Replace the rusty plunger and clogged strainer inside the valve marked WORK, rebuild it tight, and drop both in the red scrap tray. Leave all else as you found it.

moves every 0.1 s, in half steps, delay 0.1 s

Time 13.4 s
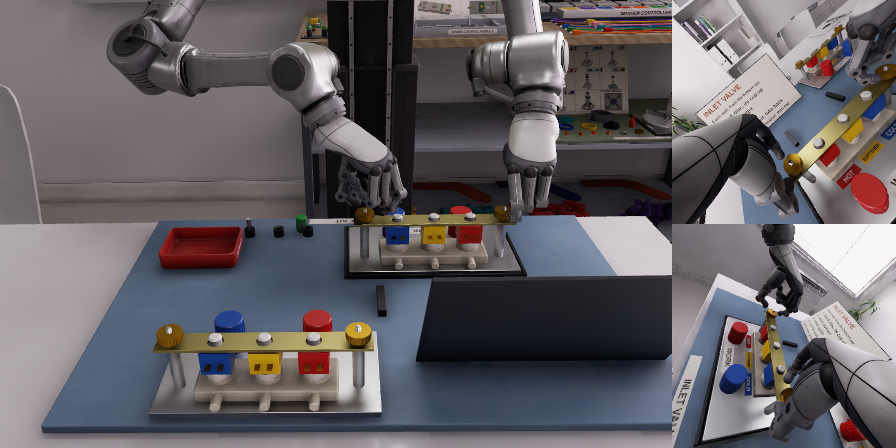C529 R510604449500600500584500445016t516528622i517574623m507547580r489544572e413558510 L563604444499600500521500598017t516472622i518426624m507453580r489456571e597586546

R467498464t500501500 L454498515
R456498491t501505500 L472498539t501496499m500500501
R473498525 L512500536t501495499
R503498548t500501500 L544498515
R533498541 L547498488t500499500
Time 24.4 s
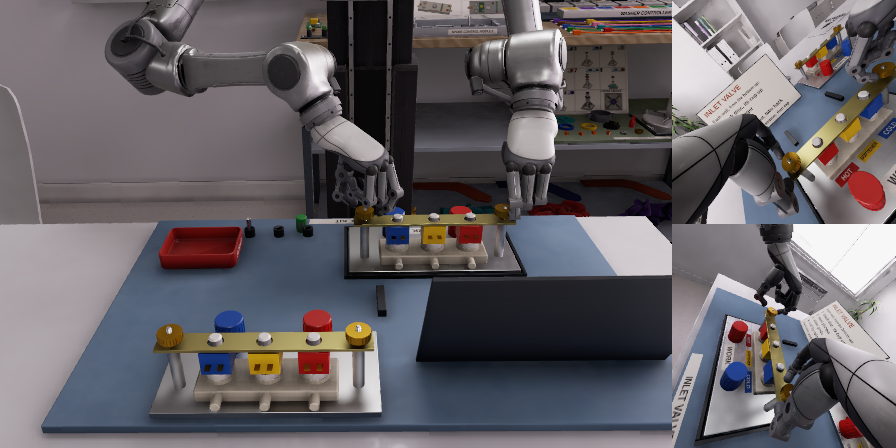C529 R509603449500600500584500445017t516528622i517575624m507547580r489544572e413558511 L563603445500600500521500598016t516472622i518426624m507453580r489456572e597586546

R481498456i500499500 L449498500
R458498475t501504500 L460498528
R460500507t501506500i499501501 L489498538t501495499
R487500539 L530498527
R519498549t500501500 L551498504
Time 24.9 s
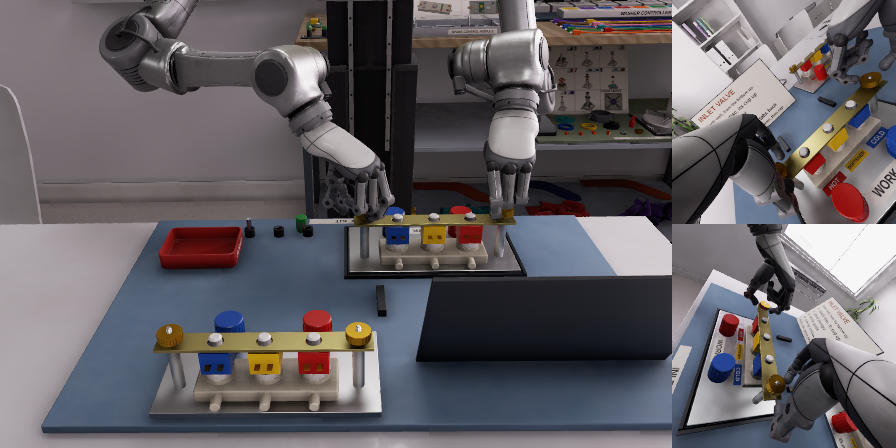C529 R503604445500600500584500445017t516528622i517574624m507547580r489544572e412555509 L557603448500600500521500598016t516472622i518426624m507453580r489456572e594587546

R543498528i501496499 L540500476
R541500495t500499500i501492498 L510500464
R512498465 L470498477i500501499
R481498456i500499500 L449498500
R459498477t501504499e476478494 L461498528
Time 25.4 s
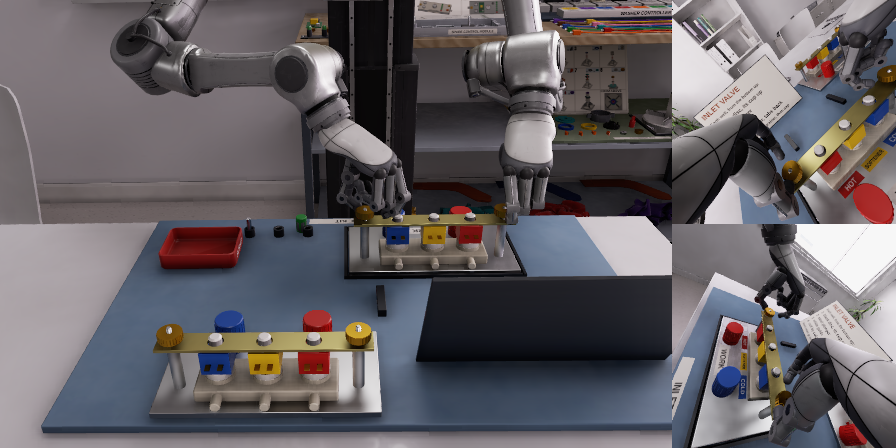C529 R509603445500600500584500445021t515523623i517573623m507547580r489544572e416557509 L560603444500600500521500598020t515476623i518426624m507453580r489456572e596586543

R461500509t501505499i500501500 L494498539
R489498538 L530498529
R521496548t500501500 L551496504500502500500
R541500527501502502500 L535500474500516500500i500503500
R539500496t500499500i501493498 L506500459501532502500
